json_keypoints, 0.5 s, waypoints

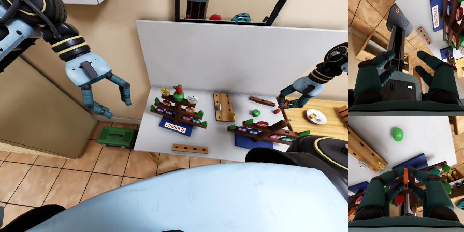R 303 -593 222, -8 15 -99, -82 -57 -2, 1, tips 19 -9 130, 19 8 131, -19 8 130, -19 -9 130. L 343 96 390, -37 -20 -91, 48 -88 0, 43, tips 19 29 131, 19 -30 131, -19 -30 131, -19 29 131. Base. Head -14 60. Camera 118 -18 661, 48 -12 -87, -24 -97 0
{"right": {"points": [312.7, -610.7, 340.3, 311.4, -587.2, 222.2, 294.2, -599.3, 221.8], "thumb": [18.7, -9.1, 129.8], "index": [18.6, 8.1, 130.7], "middle": [-18.6, 8.4, 130.1], "ring": [-18.6, -9.0, 130.1]}, "left": {"points": [387.5, 120.6, 498.8, 358.0, 68.8, 390.1, 327.6, 123.7, 390.2], "thumb": [18.6, 29.3, 131.0], "index": [18.6, -29.6, 131.2], "middle": [-18.6, -29.7, 131.0], "ring": [-18.6, 29.1, 130.7]}, "base": [0.0, 0.0, 0.000], "head": [-0.243, 1.049]}

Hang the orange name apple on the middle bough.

{"right": {"points": [272.1, -601.0, 363.3, 254.2, -588.2, 244.9, 252.3, -608.1, 244.7], "thumb": [18.7, 14.5, 116.2], "index": [18.6, -28.8, 101.8], "middle": [-18.6, -25.8, 104.6], "ring": [-18.6, 24.5, 105.6]}, "left": {"points": [387.2, 120.8, 498.7, 357.7, 68.8, 390.0, 327.3, 123.8, 390.1], "index": [18.6, -29.7, 131.1], "middle": [-18.6, -29.2, 131.4], "ring": [-18.6, 28.8, 130.7]}}
